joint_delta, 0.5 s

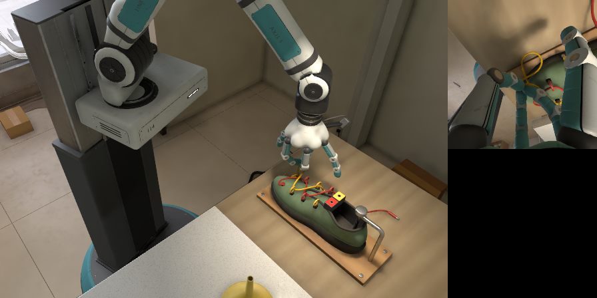R joints -16 24 116 -1 38 115, 516 129 89, 2 0 -100, -15 -99 0, 0, tips 0 -8 136, 89 -29 145, 5 4 136, -6 5 136, -89 -29 145. Torso joints 736. Base. Camera 730 -590 825, -39 61 -69, 84 54 0

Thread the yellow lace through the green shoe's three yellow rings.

R503528471508510473500t500509493i500500500m493494494r506495494l500499500 B500500500
